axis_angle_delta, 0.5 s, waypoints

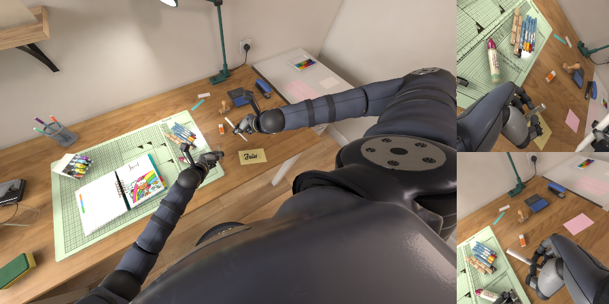R 456 -254 935, 32 62 -72, 58 -73 -37, 0, tips 18 37 105, 19 55 107, 7 45 63, -10 43 56, -22 42 51. L 431 -178 860, 9 -96 -26, -67 -26 70, 4, tips 18 -32 107, 18 -59 109, 6 -45 63, -10 -42 57, -22 -41 51. Camera 107 -33 1486, 43 -24 -87, -49 -87 0

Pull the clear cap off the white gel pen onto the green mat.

right position: -2.1 -5.2 -1.7; rotation: -0.86 -0.09 0.50 14.9; gripper: 0.0; thumb: 0.4 1.5 -0.7; index: 0.4 -1.6 -1.1; middle: 0.0 0.0 0.0; ring: 0.0 0.0 0.0; little: 0.0 0.0 0.0
left position: 5.4 5.5 -1.7; rotation: 0.96 -0.09 -0.25 21.4; gripper: 0.0; thumb: 0.2 -1.8 -1.1; index: 0.5 1.8 -1.2; middle: 0.0 0.0 0.0; ring: 0.0 0.0 0.0; little: 0.0 0.0 0.0
